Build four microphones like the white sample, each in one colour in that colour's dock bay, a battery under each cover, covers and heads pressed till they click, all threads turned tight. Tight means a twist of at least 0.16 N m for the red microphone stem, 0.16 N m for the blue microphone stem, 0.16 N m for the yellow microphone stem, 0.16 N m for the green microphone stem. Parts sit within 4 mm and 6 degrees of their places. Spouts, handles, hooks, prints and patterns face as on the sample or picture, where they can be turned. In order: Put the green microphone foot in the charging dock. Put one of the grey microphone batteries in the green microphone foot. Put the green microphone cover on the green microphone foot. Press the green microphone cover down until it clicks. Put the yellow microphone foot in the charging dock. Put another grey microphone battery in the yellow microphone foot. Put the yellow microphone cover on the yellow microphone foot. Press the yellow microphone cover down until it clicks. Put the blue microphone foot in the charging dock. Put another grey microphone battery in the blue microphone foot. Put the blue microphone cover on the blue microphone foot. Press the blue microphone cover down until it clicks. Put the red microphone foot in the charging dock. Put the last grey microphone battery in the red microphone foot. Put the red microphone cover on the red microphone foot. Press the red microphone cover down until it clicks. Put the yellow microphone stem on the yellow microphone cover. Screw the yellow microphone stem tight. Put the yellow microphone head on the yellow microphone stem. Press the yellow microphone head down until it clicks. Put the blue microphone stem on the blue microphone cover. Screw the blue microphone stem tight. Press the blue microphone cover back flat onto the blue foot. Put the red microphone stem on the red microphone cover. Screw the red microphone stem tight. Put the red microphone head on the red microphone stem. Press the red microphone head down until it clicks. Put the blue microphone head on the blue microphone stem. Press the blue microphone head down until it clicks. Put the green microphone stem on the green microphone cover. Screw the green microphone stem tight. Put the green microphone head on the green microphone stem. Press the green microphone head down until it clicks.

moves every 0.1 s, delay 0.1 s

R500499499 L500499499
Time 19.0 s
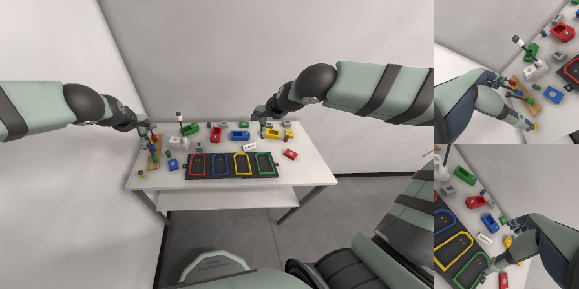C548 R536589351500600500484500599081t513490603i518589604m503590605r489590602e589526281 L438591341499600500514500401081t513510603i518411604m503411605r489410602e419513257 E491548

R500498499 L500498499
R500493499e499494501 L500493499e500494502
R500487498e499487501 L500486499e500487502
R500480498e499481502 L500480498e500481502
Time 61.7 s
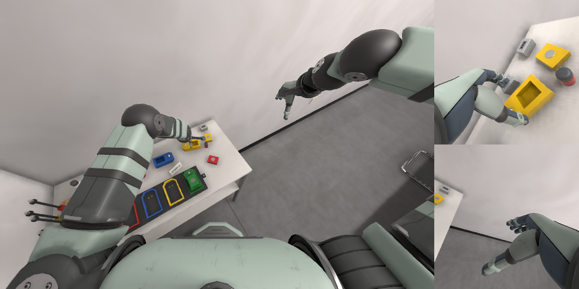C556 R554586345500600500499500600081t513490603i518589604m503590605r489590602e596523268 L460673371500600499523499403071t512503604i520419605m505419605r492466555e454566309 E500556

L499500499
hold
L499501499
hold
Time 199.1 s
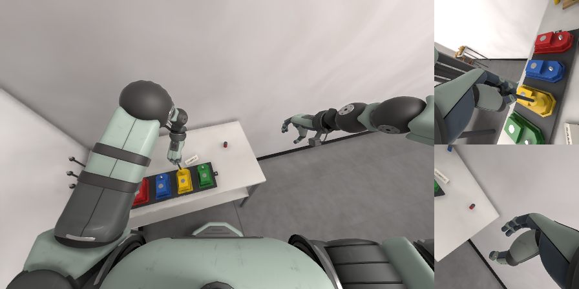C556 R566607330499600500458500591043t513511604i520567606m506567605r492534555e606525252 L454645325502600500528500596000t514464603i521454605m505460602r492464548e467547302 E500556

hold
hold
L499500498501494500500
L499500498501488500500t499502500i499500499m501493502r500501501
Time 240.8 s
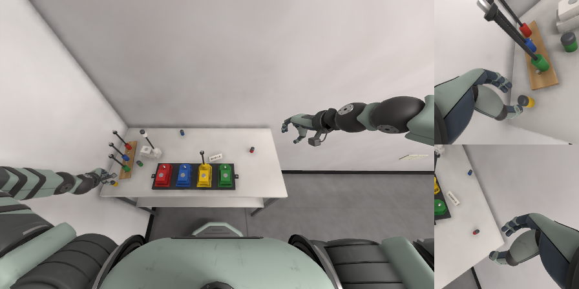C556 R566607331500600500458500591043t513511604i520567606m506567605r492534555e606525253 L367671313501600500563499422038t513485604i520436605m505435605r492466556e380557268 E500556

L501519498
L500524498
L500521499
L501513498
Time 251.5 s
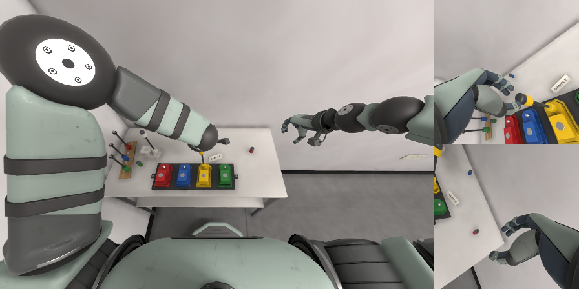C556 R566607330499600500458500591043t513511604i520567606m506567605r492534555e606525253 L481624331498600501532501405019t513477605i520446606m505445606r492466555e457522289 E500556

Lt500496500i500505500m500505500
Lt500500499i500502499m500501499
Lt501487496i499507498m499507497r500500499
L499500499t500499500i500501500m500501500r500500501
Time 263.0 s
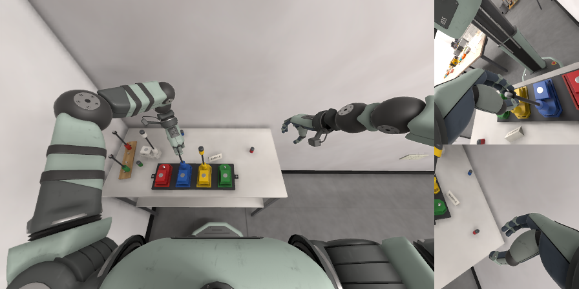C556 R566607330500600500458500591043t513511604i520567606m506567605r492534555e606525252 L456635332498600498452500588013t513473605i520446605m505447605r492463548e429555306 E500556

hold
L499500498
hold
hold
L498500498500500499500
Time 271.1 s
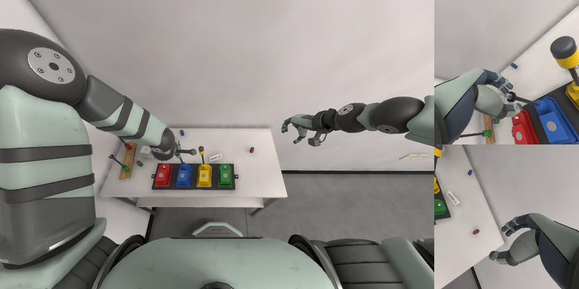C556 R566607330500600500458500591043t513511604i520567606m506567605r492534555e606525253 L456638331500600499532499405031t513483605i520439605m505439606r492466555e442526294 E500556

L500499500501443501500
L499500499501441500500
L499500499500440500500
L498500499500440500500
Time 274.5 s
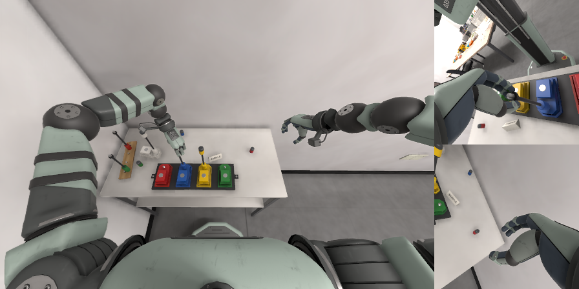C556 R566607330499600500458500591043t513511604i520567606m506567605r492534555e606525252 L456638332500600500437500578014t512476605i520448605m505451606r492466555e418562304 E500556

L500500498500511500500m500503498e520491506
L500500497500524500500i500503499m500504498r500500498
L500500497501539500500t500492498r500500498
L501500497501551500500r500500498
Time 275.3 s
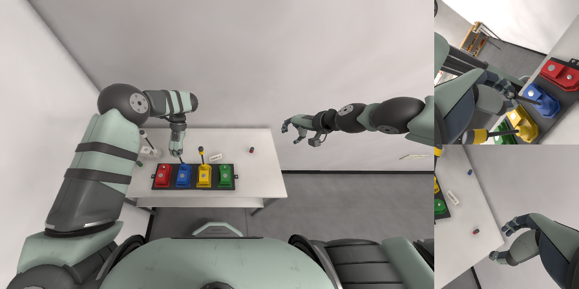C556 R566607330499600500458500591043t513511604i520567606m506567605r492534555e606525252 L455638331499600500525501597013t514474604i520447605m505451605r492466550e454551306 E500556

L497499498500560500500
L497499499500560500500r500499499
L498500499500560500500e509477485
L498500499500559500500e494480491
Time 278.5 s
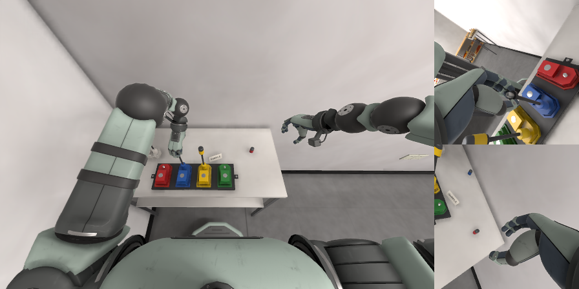C556 R566607330499600500458500591043t513511604i520567606m506567605r492534555e606525252 L456639331501600500527500596013t513474604i520447605m505450606r492464548e464550304 E500556

L497500499500501500500
hold
Lt499494499
L500500499500496500500t500498500i500501500m500501500
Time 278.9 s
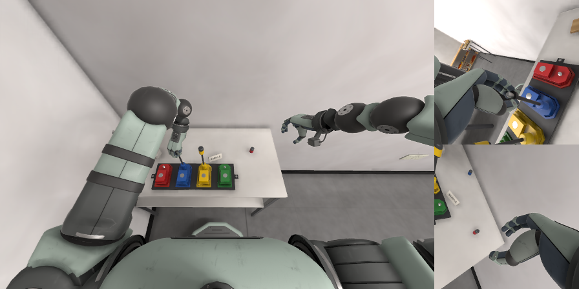C556 R566607330500600500458500591043t513511604i520567606m506567605r492534555e606525253 L455639332501600499534500594013t513474604i520447605m505450606r492464548e467551304 E500556

L499500499500490500500t500501500i500499500m500499500
L498501499500481500500
L498501499501472500500t500501500i500499500m500499500
L498501499501459500500i500499500m500499500
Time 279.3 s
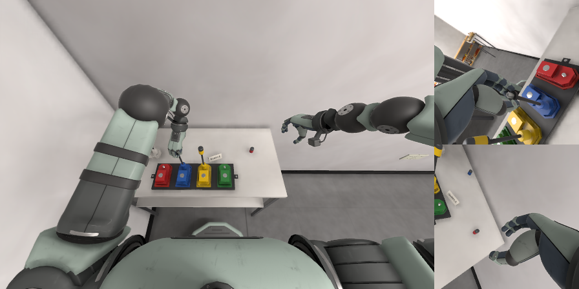C556 R566607330499600500458500591043t513511604i520567606m506567605r492534555e605525253 L455639332501600499521500598015t512475605i521446605m505449606r492464548e461550305 E500556

L498501499500448500500t500503500i500497500m500498500
L498501499500442499500t501506499i500493500m500492499r500501502
L499500499500441499500m500490499r500501504
L500500498500441500500t500504500i500496500r500502505
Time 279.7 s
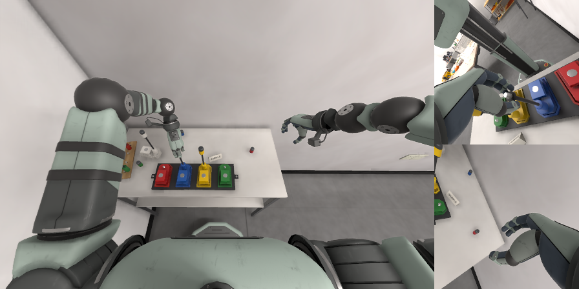C556 R566607330499600500458500591043t513511604i520567606m506567605r492534555e606525252 L456639332500600500455500589021t512478605i521443605m505446606r492465548e442547305 E500556

L500500498500441500500i499500500m500497500r500501505
L499500499500441500500m500501500
L499500499501442500500r500500502
L499501499501442500500
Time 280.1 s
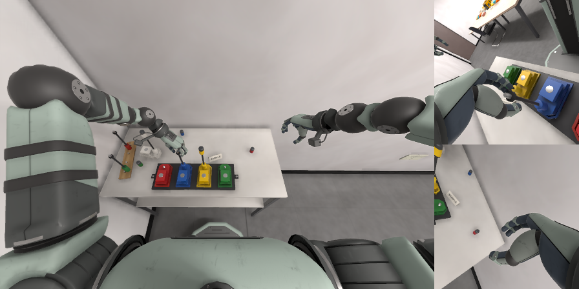C556 R566607330499600500458500591043t513511604i520567606m506567605r492534555e606525252 L456640332500600499403500525030t512482605i520440605m505439605r492466554e429538300 E500556

L499501499501441500500r500500501
L499501499500441500500
L500500500500441500500
L500500500501445500500
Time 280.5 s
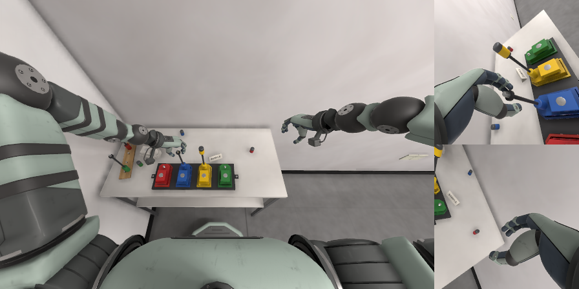C556 R566607330500600500458500591043t513511604i520567606m506567605r492534555e606525253 L456640331500600499417499444030t512482605i520440605m505440605r492466555e425530293 E500556

L500500499501448501500e526491500
L499501499500451500500e521496502
L499500500501455500500e519503507
L498501499501457500500e521510512
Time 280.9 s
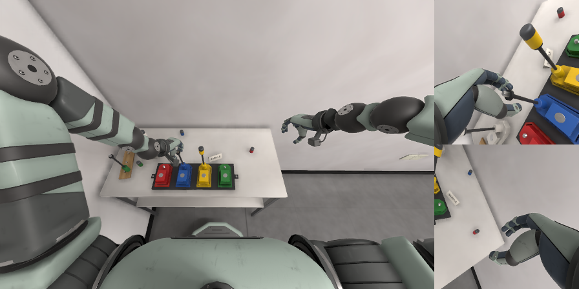C556 R566607330499600500458500591043t513511604i520567606m506567605r492534555e606525253 L455641331500600498477498403030t512482605i520440605m505440605r492466555e432526292 E500556

L498500499500455501500e530514514
L499500500500452501500
L500500500500449501500
L500500500501444501500
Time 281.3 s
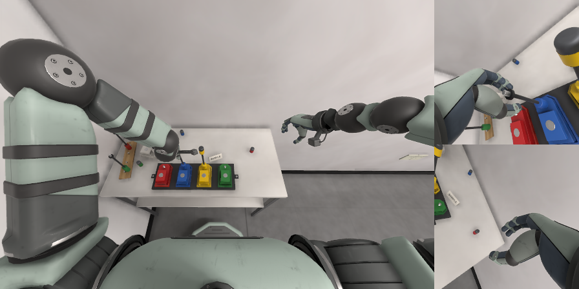C556 R566607330500600500458500591043t513511604i520567606m506567605r492534555e606525253 L455641331500600498538499408030t512482605i520440605m505440605r492466555e445530297 E500556

L500501499501441500500
L499501499501440500500
L498501499500441500500
L499501499500441500500
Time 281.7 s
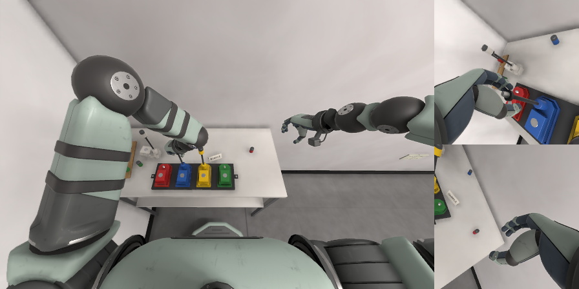C556 R566607330499600500458500591043t513511604i520567606m506567605r492534555e605525253 L454641332499600500594500465030t512482605i520440605m505440605r492466555e457537300 E500556

L499501498500441500500e507528511
L500501498500441500500e507526509
L500501498500441500500e504524508
L500501498500441500500
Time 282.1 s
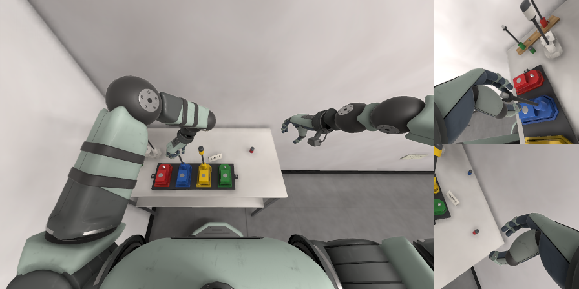C556 R566607330500600500458500591043t513511604i520567606m506567605r492534555e606525252 L455642331499600500588501547030t512482605i520440605m505440605r492466555e460547304 E500556

L499501499500441499500e481519509
L498501499500441499500
L498500498500442500500e452513507
L499501498500443500500
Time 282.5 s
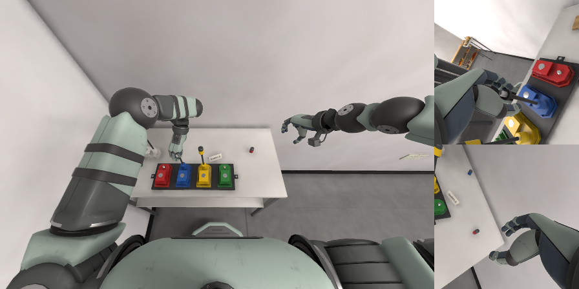C556 R566607330499600500458500591043t513511604i520567606m506567605r492534555e605525252 L455642332500600500523500597030t512482605i520440605m505440605r492466555e453555307 E500556

L499501498500446500500
L498501498500455500500
L498499498500467500500
L500498498500482499500
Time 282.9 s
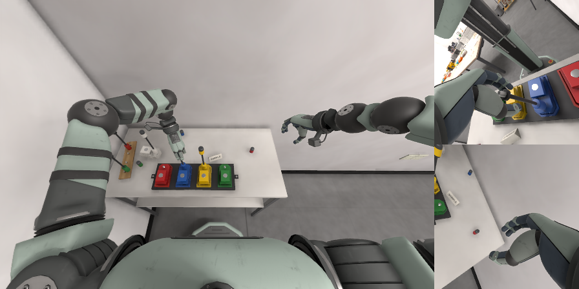C556 R566607330499600500458500591043t513511604i520567606m506567605r492534555e606525252 L456643332499600500451499587030t512482605i520440605m505440605r492466555e426562307 E500556

hold
hold
hold
hold
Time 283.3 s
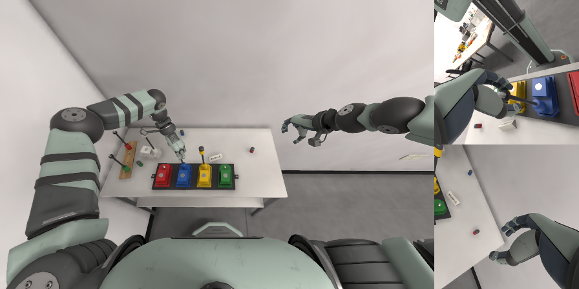C556 R566607330500600500458500591043t513511604i520567606m506567605r492534555e606525252 L456643332500600500438500578030t512482605i520440605m505440605r492466555e418565305 E500556

Lt500499500
Lt500495500i500503500m500504500
Lt500494500i500504500m500505500
Lt500494500i500504500m500505500
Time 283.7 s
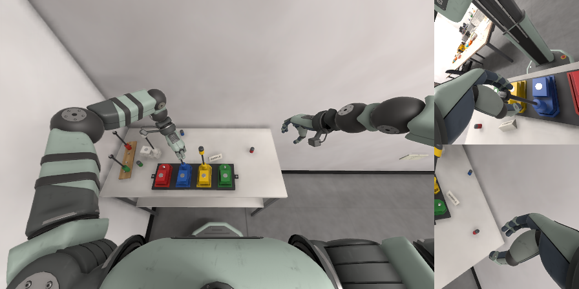C556 R566607330500600500458500591043t513511604i520567606m506567605r492534555e606525252 L456643332500600500438500578028t512481605i520441605m505440605r492466555e418565305 E500556

Lt500495500i500504500m500505500
Lt500495500i500504500m500505500
Lt500495500i500504500m500505500
Lt500495500i500504500m500505500
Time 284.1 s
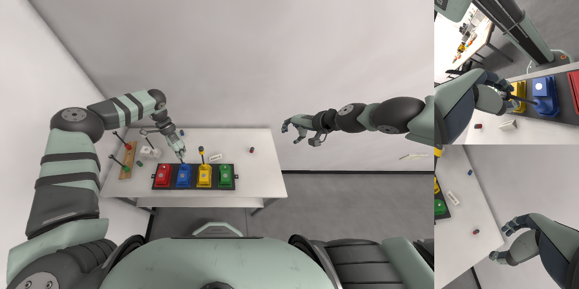C556 R566607330500600500458500591043t513511604i520567606m506567605r492534555e606525252 L456643332500600500438500578015t513474605i520446605m505447605r492466555e418565305 E500556

Lt500495500i500504500m500505500
Lt500495500i500505500m500505500
Lt500499500i500505500m500505500
Li500505500m500505500
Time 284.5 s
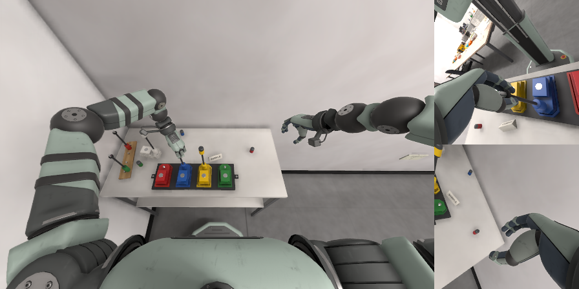C556 R566607330500600500458500591043t513511604i520567606m506567605r492534555e606525252 L456643332500600500438500578006t513470605i520451605m505453605r492466555e418565305 E500556

Li500505500m500500499
Lt500496499i500502500m500501499
Lt501491497i500501499m500503498r500500499
Lr500500497
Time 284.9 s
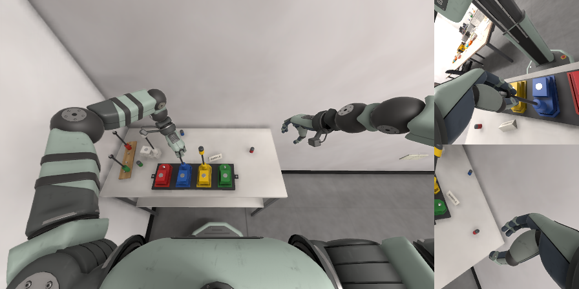C556 R566607330499600500458500591043t513511604i520567606m506567605r492534555e606525252 L456643332500600500438500578003t513470605i520454606m505454605r492466555e418565305 E500556

Lt501493498
L499500498500510500500i499502499
L500500498500523500500t500495499i499503499r500500498e540485511
L501500498500538500500
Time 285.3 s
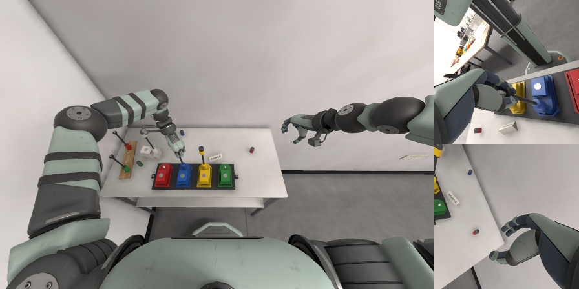C556 R566607330500600500458500591043t513511604i520567606m506567605r492534555e607525252 L456643332500600500445500584001t513468604i520454605m505455605r492466553e421564305 E500556

L501499499501550501500t499493498r500499498
L501499499501558501500t499492497m500502499
L500499499500560500500i499503499r500499498
L498499498500560500500i499504498m500502499
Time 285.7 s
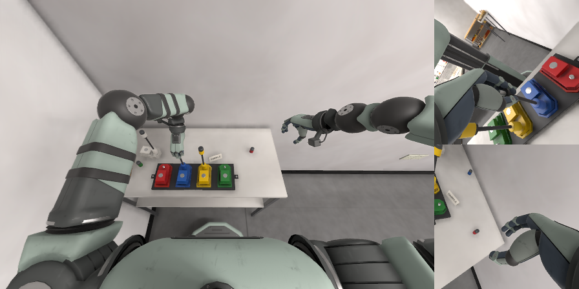C556 R566607330499600500458500591043t513511604i520567606m506567605r492534555e606525252 L455643332500600500514500599000t515467604i520453605m505457604r492465551e447556308 E500556

L498499498500560500500t498495498r500499498
L498499498500560500500t497497499i499504499m500501500
L499499498500559500500r499500500
L499500498500559500500m500499500r500500501e506479489
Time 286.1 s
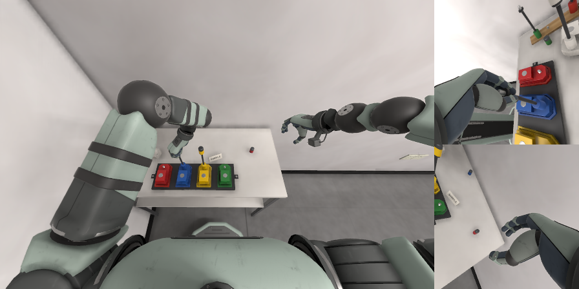C556 R566607330500600500458500591043t513511604i520567606m506567605r492534555e606525252 L455643332499600499584501554000t515467604i520453605m505458604r492464549e464547303 E500556

L499500498500559500500e494481493
L498499499500560500500e487482495
L499499500501560499500t496495498i499504498
L500500500501560499500
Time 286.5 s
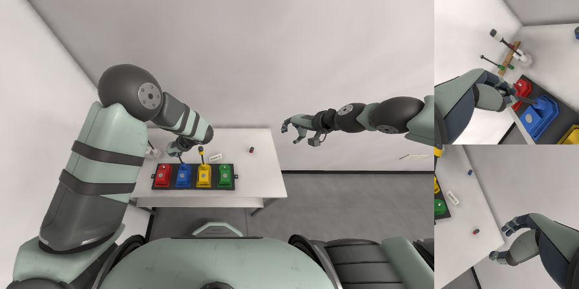C556 R566607330499600500458500591043t513511604i520567606m506567605r492534555e605525253 L455643331499600498596501472000t515467604i520453606m505457604r492465550e464538299 E500556

L500500499500560499500t496496499m500499501
L500499499500556500500t497496499
L499499499500551500500t497497499
L499500500501548500500e469489496
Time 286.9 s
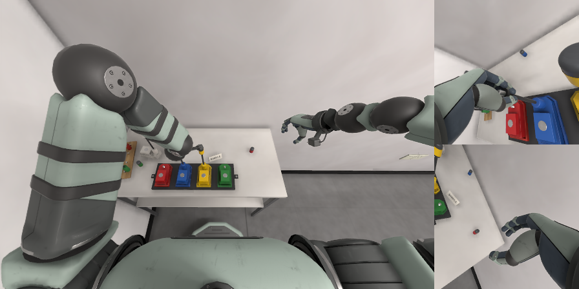C556 R566607330499600500458500591043t513511604i520567606m506567605r492534555e606525253 L455643331499600499545499411000t513467604i520453605m505457604r492465550e457531296 E500556

L499500500501544499500e478490494
L500499500501541499500t499495499e475494496
L501498499500540500500t500494498i499505498
L501499500500542500500i499506498m500499500r500500499
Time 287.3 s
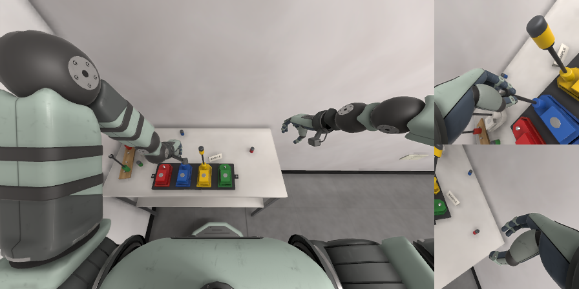C556 R566607330499600500458500591043t513511604i520567606m506567605r492534555e606525253 L455643331499600500486499401000t513467604i520453605m505458604r492465550e446527294 E500556

L500500500500544499500t499496499i499505499m500498501
L499500499500548499500t499496499m500499501
L500499499500554500500t499495498i499506498
L501499499500559500500t499494498
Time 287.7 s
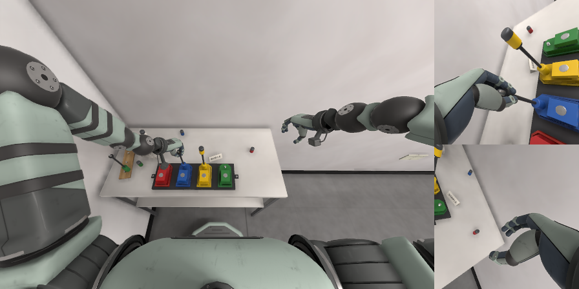C556 R566606330500600500458500591043t513511604i520567606m506567605r492534555e607525253 L456643331500600499430499429000t513467604i520453606m505459604r492465549e429530294 E500556

L501500499500561500500t498496499m501497502
L501500499500561500500t498496499m501497501
L500500498500560500500t498497499i499505499r500500501
L499500497500560500500t498496498i499505498
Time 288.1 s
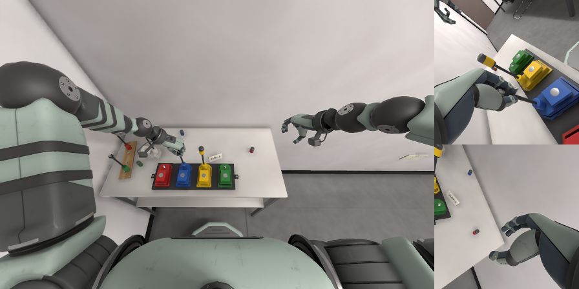C556 R566607330500600500458500591043t513511604i520567606m506567605r492534555e606525252 L456643332500600500400500507000t514466604i520453605m505459604r492465549e428537299 E500556

L499500497499560500500i498506498m500496502
L500500497499560500500t499496499
L500500497499559500500
L500500497500559500500t499495499
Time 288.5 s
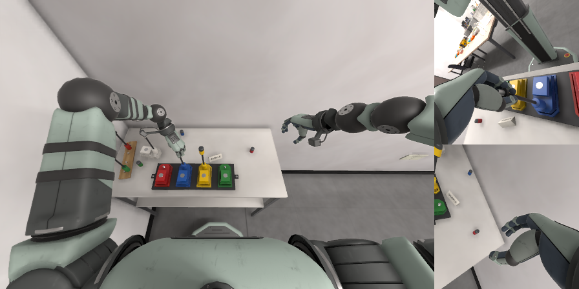C556 R566607330500600500458500591043t513511604i520567606m506567605r492534555e606525252 L456643332501600500440501580000t514467604i520453605m505460603r492465550e438548305 E500556

L500500497500559500500t499493498
L500500497500555501500i499506498r500500499
L500500497500545501500
L499499497500530500500t497494498
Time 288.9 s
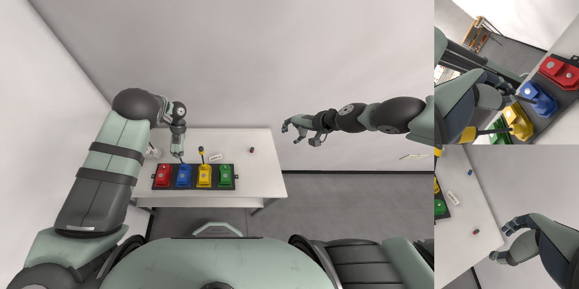C556 R566607330500600500458500591043t513511604i520567606m506567605r492534555e606525252 L456644331501600500516500599000t515466604i520453606m505459604r492465549e457554306 E500556

L498499498500515500500
L497500498
Lt497497499i499505498
hold
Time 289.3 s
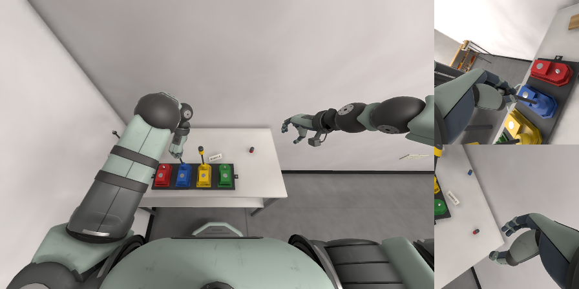C556 R566607330500600500458500591043t513511604i520567606m506567605r492534555e606525252 L455644332501600499535500594000t514466604i520453606m505459604r492465549e467556305 E500556

Li499506498r500500501
L499500498500497500500t498498499i499503499m500498501
L499500498500494500500t500499500i499500500m500499500r500500499
L499500498500487500500t501500500i500499500r500500499
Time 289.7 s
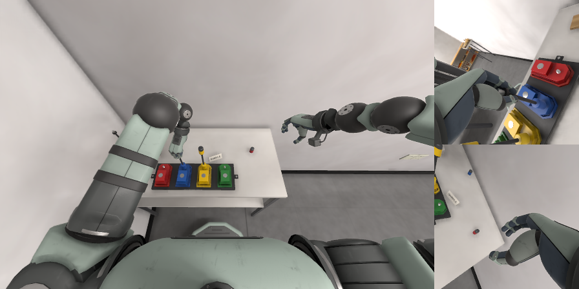C556 R566607330499600500458500591043t513511604i520567606m506567605r492534555e606525252 L455644332501600499532500595000t514467605i520453606m505459604r492465549e467556305 E500556

L498500498500479500500t500501500i500499500
L498500499501469500500i500499500m500498501
L498500499501457500500t500501500i500499500m500497501
L499499498500450499500t500504499i500495499m500494500
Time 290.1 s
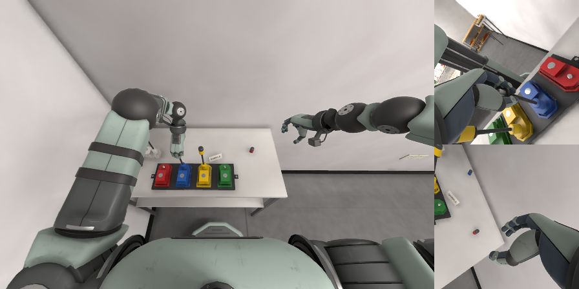C556 R566607330499600500458500591043t513511604i520567606m506567605r492534555e606525252 L456644332500600500498500600001t514469605i520451606m505458604r492465548e456554307 E500556

L499499498500447499500t499508499i500491499m500489501r500501503
L499499498500447500500t499513499i500490500m500486501r500501505
L500499498500447500500t499512499i500489500m500486501
L500499498500447500500t499511500i500490500m501487500r500501504
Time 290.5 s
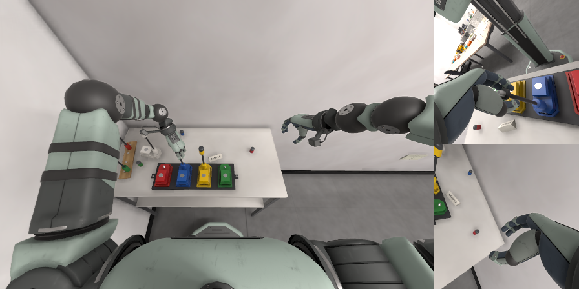C556 R566607330500600500458500591043t513511604i520567606m506567605r492534555e606525252 L456644331500600499430501571021t513478604i520443605m505446605r492466552e439549306 E500556

L499499499501447500500t500508500i500492500m501490500
L499499499501447500500i500496500r500500502
L499499499500447500500r500500501
L499500499500446500500
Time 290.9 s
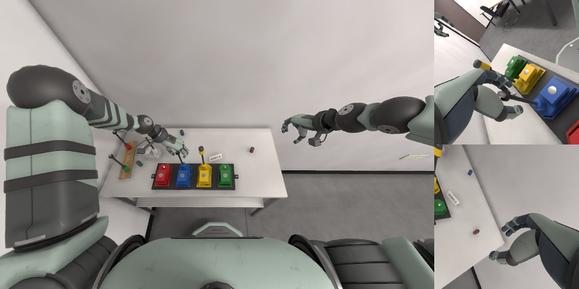C556 R566607330499600500458500591043t513511604i520567606m506567605r492534555e606525252 L456643331500600500400500503040t513487604i520434605m506435605r492466555e430540301 E500556

L499500499501446500500
L500499499501451500500
L500499500501461500500
L497500502500469500500
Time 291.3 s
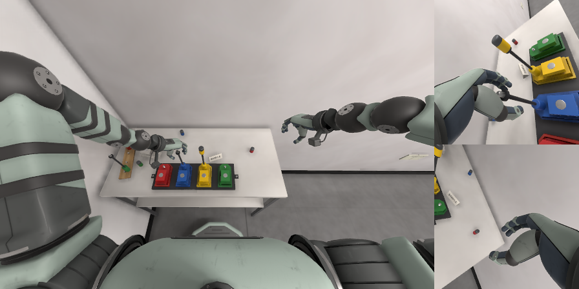C556 R566607330500600500458500591043t513511604i520567606m506567605r492534555e606525253 L456643331500600499423500436041t513487604i520434605m506434605r492466555e427532295 E500556

L492502505500475500500
L487505506499477498500
L483508504497476494500
L482509501495475490500
